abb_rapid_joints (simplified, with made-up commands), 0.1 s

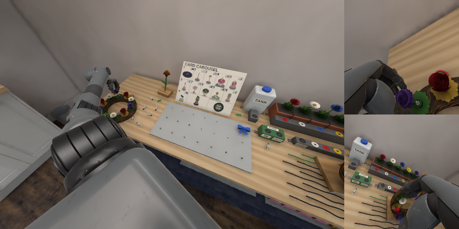R joints 30 79 2 126 74 -93 43, 520 -312 419, 0 0 -100, 100 0 0, 96, tips 17 -13 122, 29 106 123, 6 107 125, -18 107 121. L joints -6 61 35 49 61 -55 -17, 299 862 93, 0 0 -100, -77 -63 0, 35, tips 17 -21 123, 26 -73 125, 6 -72 124, -14 -43 56. Torso joints 717. Base. Head 45 50. Camera 104 55 648, 46 46 -76, 71 -71 0
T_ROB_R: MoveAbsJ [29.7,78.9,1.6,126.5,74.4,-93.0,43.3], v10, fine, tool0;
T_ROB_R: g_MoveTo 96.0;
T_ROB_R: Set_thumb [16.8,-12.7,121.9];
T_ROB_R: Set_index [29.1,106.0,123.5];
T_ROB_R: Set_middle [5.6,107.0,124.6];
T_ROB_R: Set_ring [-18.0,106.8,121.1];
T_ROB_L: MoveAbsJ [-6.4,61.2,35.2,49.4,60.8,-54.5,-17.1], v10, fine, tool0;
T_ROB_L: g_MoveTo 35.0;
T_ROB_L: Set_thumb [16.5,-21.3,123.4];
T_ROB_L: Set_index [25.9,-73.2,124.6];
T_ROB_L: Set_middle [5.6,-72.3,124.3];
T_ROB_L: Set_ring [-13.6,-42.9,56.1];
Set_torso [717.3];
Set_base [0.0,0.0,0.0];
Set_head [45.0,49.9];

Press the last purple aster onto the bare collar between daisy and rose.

T_ROB_R: MoveAbsJ [29.7,78.9,1.7,126.5,74.4,-93.0,43.3], v10, fine, tool0;
T_ROB_L: MoveAbsJ [-6.4,61.0,35.2,49.7,60.6,-54.4,-16.8], v20, fine, tool0;
T_ROB_L: g_MoveTo 19.8;
T_ROB_L: Set_thumb [19.0,-36.8,119.9];
T_ROB_L: Set_index [25.0,-64.7,123.1];
T_ROB_L: Set_middle [5.6,-67.2,123.1];
T_ROB_L: Set_ring [-13.4,-42.5,56.5];
Set_head [44.9,49.9];
